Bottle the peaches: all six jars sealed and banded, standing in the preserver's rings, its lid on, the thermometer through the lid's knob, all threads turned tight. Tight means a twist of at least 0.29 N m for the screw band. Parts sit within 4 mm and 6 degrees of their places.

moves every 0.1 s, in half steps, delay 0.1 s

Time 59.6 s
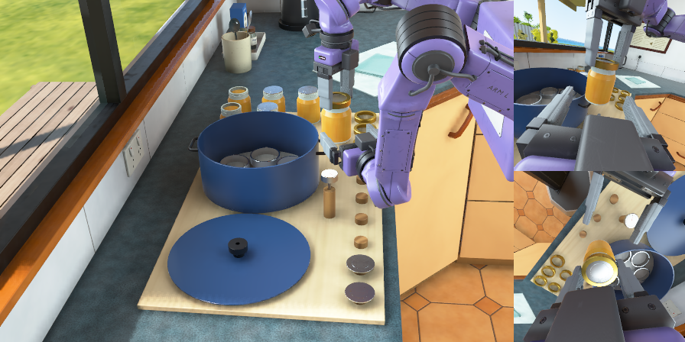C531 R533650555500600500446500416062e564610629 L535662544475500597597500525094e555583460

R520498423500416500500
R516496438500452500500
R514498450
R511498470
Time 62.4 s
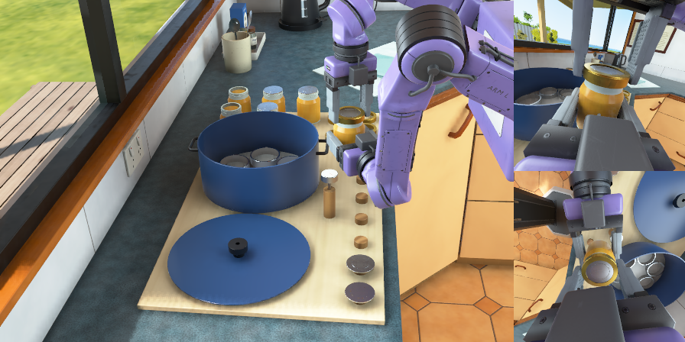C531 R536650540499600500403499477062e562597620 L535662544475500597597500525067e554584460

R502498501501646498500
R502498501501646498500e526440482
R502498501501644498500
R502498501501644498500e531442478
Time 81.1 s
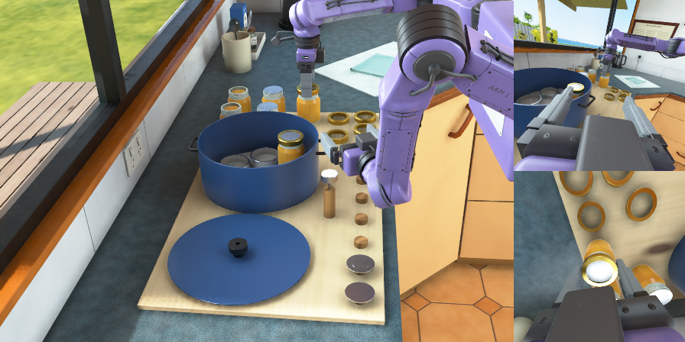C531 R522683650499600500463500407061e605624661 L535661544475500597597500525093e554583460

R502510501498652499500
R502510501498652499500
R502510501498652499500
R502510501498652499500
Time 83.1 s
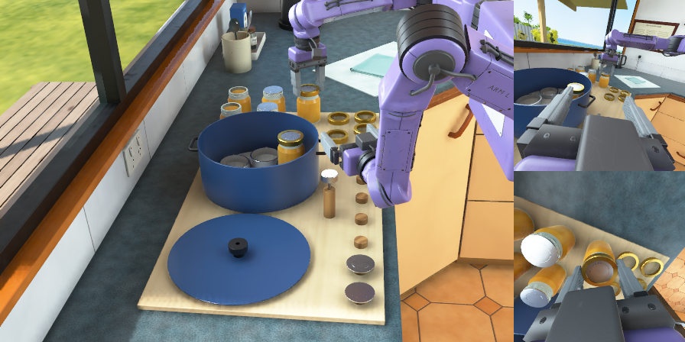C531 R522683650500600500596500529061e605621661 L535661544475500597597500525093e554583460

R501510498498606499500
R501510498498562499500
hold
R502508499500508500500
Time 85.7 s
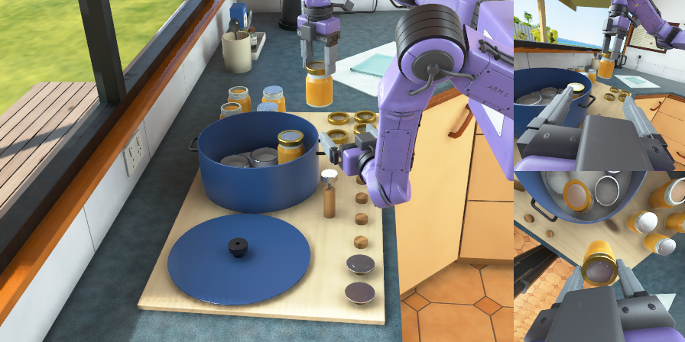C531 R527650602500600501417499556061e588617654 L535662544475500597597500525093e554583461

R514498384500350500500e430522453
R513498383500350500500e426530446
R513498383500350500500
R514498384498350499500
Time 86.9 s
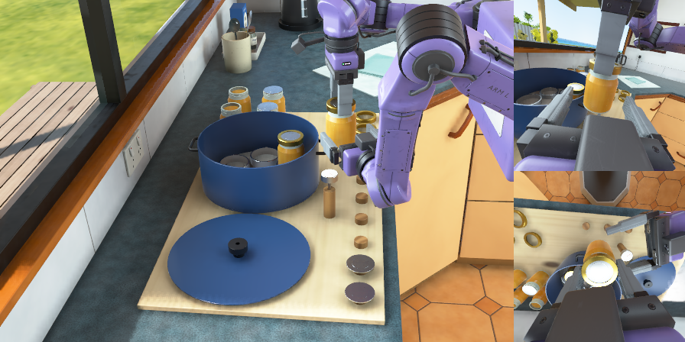C531 R534650548500600500525500403061e558623622 L535662544475500597597500525093e555583461

R515498448
hold
R506498485
hold
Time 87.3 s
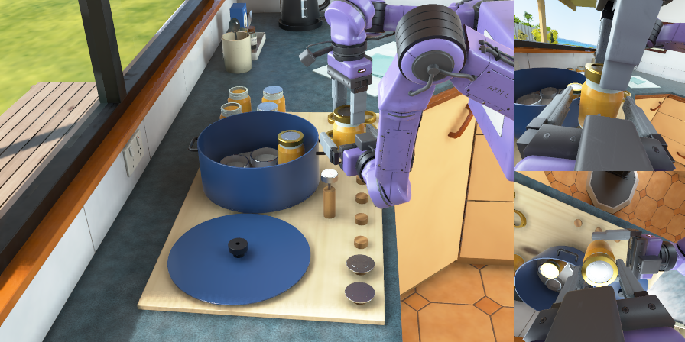C531 R536650540500600500540500408061e556622617 L535662544475500597597500525093e554583461

hold
R500496500
hold
L502500499500500500461
hold
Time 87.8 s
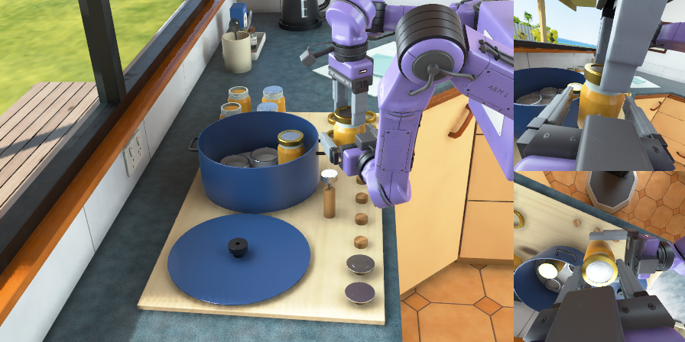C531 R536650540500600500539500408061e556622617 L535662544475500597597500525093e554583461

hold
hold
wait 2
R502498501500512500500
R502498501500534500500
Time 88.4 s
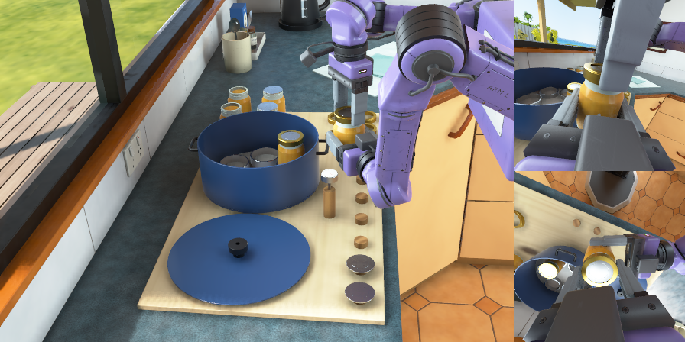C531 R536650539500600500539500408061e556622617 L535662544475500597597500525067e554583460

R502498501500566500500
R502498501502600501500e507456512 L500498500
R502498501502624501500
R502498501502638501500e510444509
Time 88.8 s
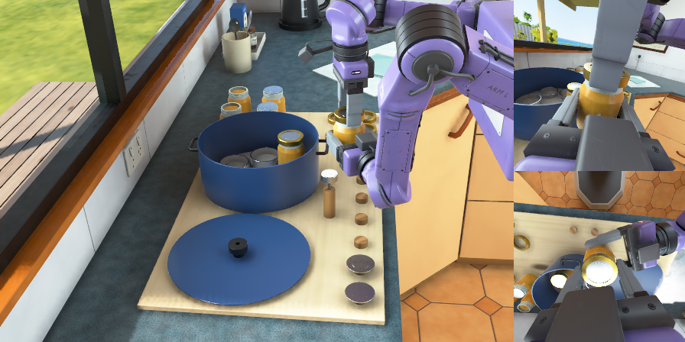C531 R536650540500600500494500400061e557616618 L535662544475500597597500525067e554584460

R501498502500642500500
R501498502500644500500
R501498502501644498500e517434505
R502498501502644499500
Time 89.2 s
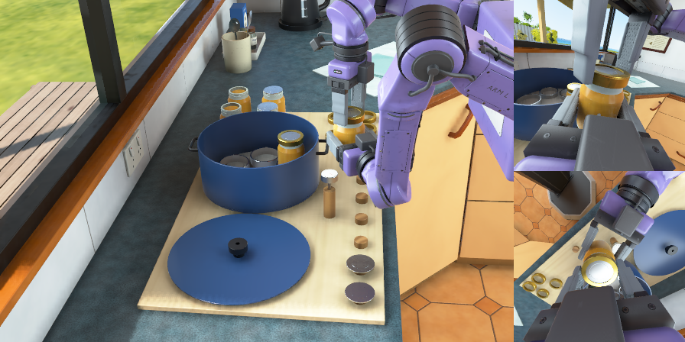C531 R536650540499600499425499434061e560606620 L535662544475500597597500525067e554583461

R502500501502644499500e518440497
R502500501502646499500
R504500501501646498500e521442493
R504498501501646498500
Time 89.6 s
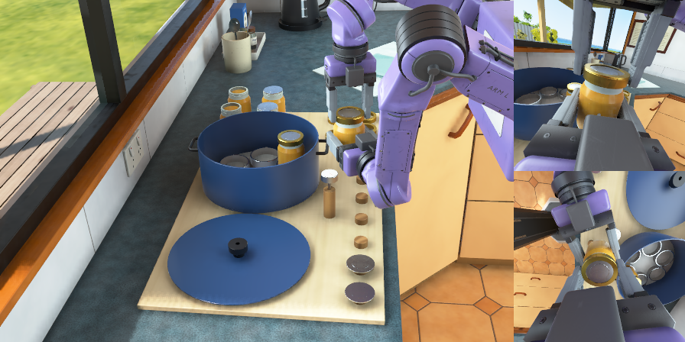C531 R536650540500600500400500508061e563596619 L535662544475500597597500525067e554583461

R504498501500644500500e524442490
R504498501501644498500
R504500499501644498500e526442482
R502500499501644498500
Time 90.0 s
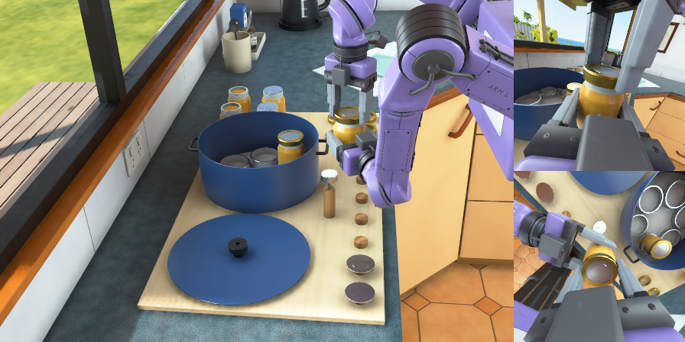C531 R537650540500600500429500570061e566589618 L535662544476500597597500524067e554583461

R502500499501644498500e530442475
R502500499500644500500
R502498499500644500500e533444470
R504498499500644500500
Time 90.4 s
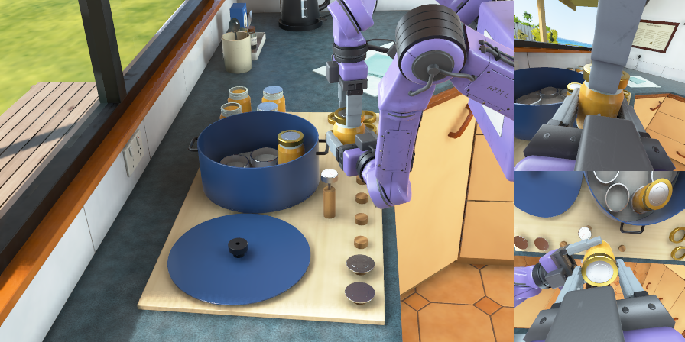C531 R536651540500600500500500600061e570579615 L535662544475500597597500525066e554583460

R502500499500630500500e533450466
R502500501500606500500
R502500501501580498500
R502500501501558498500
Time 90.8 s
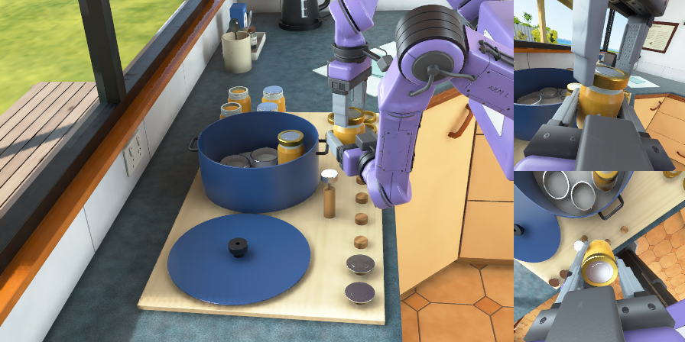C531 R537651540500600499568500574061e577569609 L535662544476500597597500524066e554583460

R502498501500540500500
R502498499500526500500
Re503498497
hold
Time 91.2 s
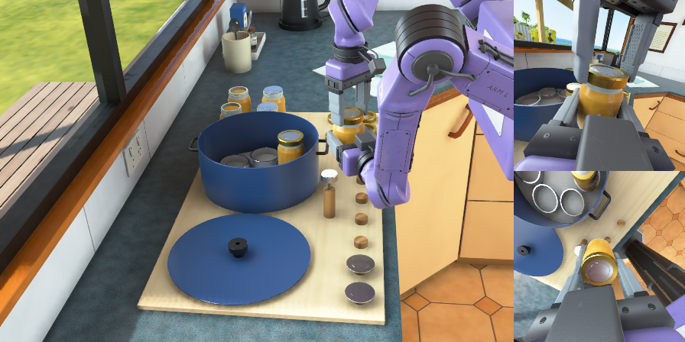C531 R537651539500600499579500561062e579567607 L535662544477500597597500523065e554583461

hold
hold
L498500499500496500529
hold
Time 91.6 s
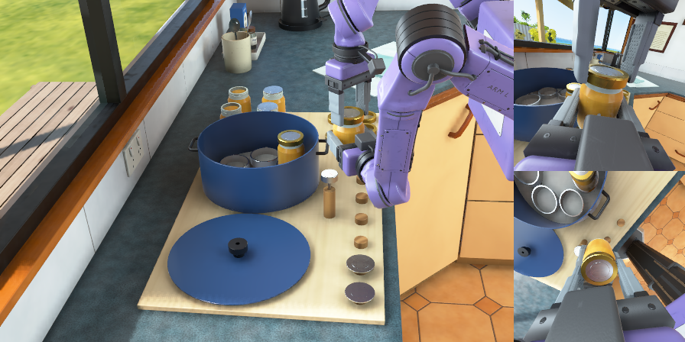C531 R537651540501600499579500561061e578568607 L535662544477500597597500523065e554583461

hold
hold
hold
hold
R499498502
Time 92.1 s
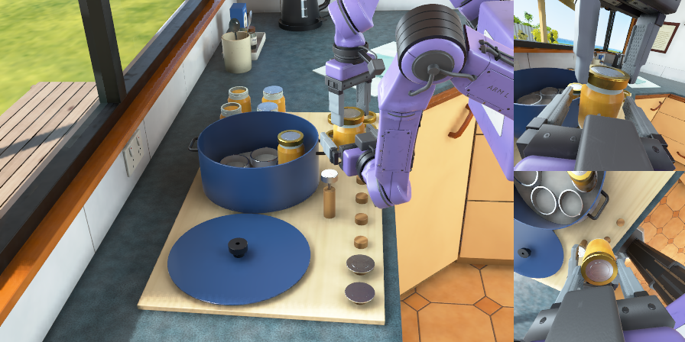C531 R537651540501600500580500560061e578567607 L535662544475500597597500525094e554583461

R496498513
R491498531500494500500
R481496561500466500500e499522556
R467496586500430500500e493542583
R448496604500390500500e484566599
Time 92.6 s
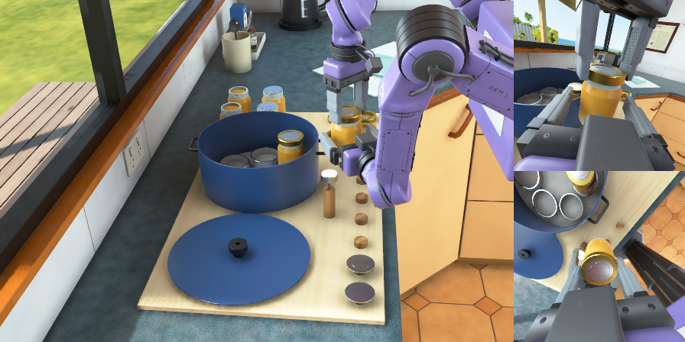C531 R535651545501600500575500567061e578570614 L535662544475500597597500525094e554583460

R430498609500366500500e479580596
R412498606500352500500e473588580
R401498599499348502500e472590563
R397498593499346502500e470586546
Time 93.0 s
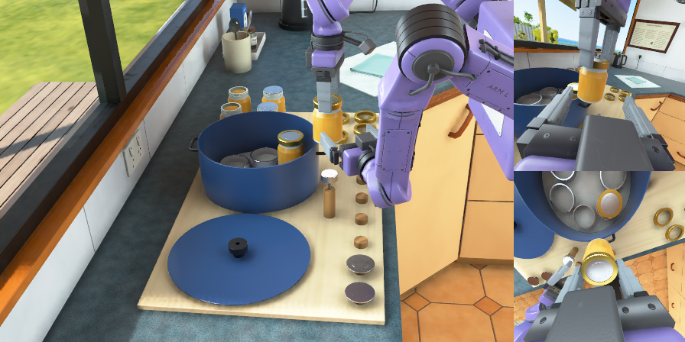C531 R524651562501600500512500599061e574583628 L535662544475500597597500525094e554583461

R395498591501344502500e470582531
R395498593501344502500e468580518
R395498591502346501500
R398498587500352500500
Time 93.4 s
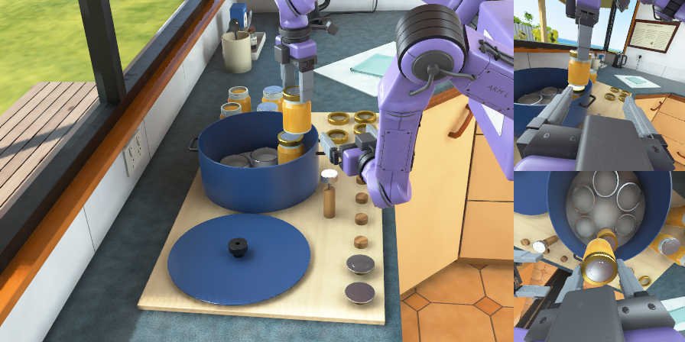C531 R507651577500600500433500574061e570596632 L535662544475500597597500525094e554583461

R407498578500364500500
R427498560499392502500e473544484
R449496542499422502500
R473496521499456502500
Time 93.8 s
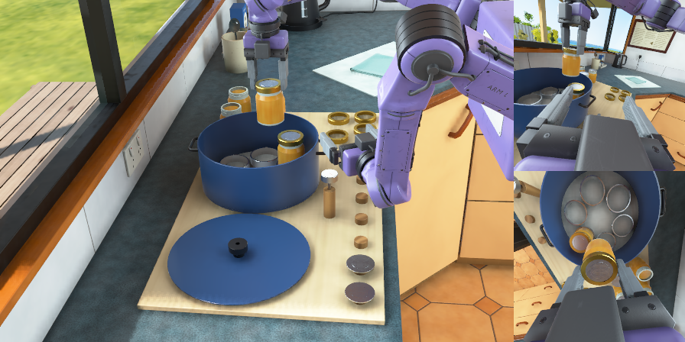C531 R493651589501600500401501512061e565604630 L535662544475500597597500525094e554583460

hold
hold
hold
hold
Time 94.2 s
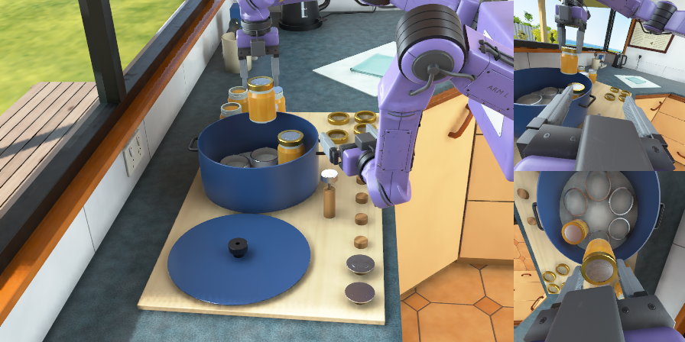C531 R490651591500600500400500499061e565605629 L535662544475500597597500525094e555583460

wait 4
R501494498 L502498499
hold
hold
R502496499
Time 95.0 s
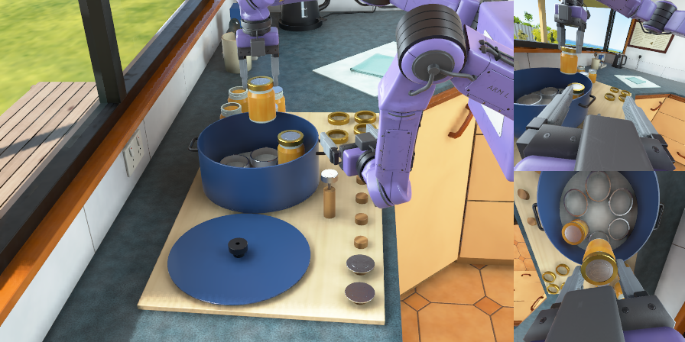C531 R490651591500600500400500499061e565605629 L535662544475500597597500525094e555583460

hold
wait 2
R502508501
R501524502
R501554504
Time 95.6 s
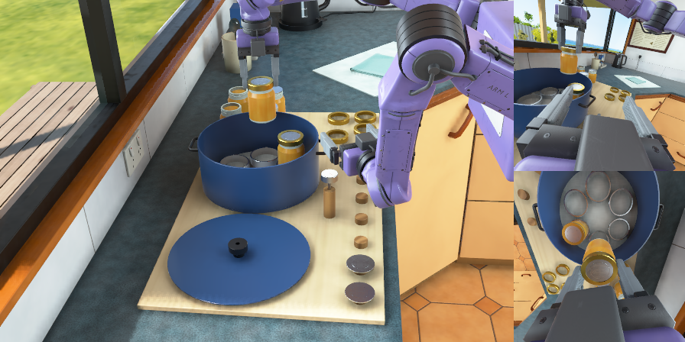C531 R490652591500600500400500499061e565605629 L535661544475500597597500525094e555583460

R500580506
R501600504e500550515 L502500501
R501608502
R502598501
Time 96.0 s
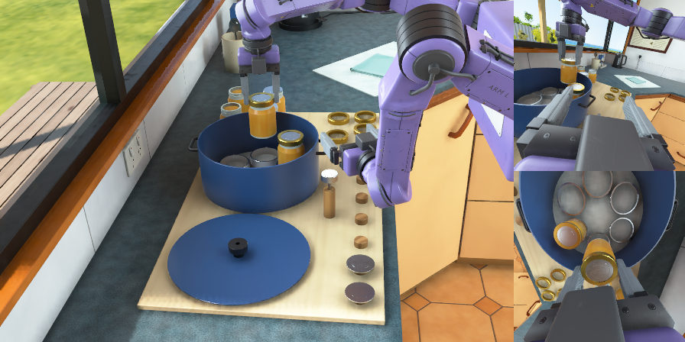C531 R490666592500600500400500499061e564612631 L535662544475500597597500525094e555583460

R502580501
R502560501
R504546501
R502536501
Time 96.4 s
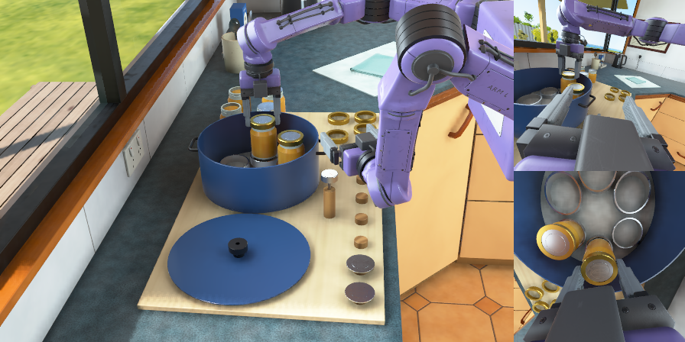C531 R490679592500600500400500499061e564617631 L535662544475500597597500525094e554583460

R502528499
R501518498
hold
R502502501
